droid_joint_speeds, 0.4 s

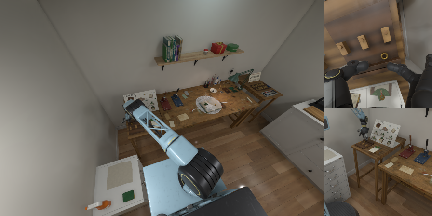R joints -24 91 -9 46 13 44 -54, 855 297 909, 0 -1 -100, 35 93 -1, 45, tips 0 -35 158, 30 124 157, 0 33 160, -30 125 157. Torso joints 896. Base. Camera 15 180 2045, 63 -20 -75, -30 -95 0

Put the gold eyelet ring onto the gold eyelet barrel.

[0.01, 0.10, 0.11, -0.20, -0.18, 0.08, -0.56, 0.70, 0.000, 0.000, 0.000, 0.000, 0.000, 0.000, 0.000, 0.000, 0.000, 0.000, 0.000, 0.000, 0.000, 0.000, 0.000, 0.000]
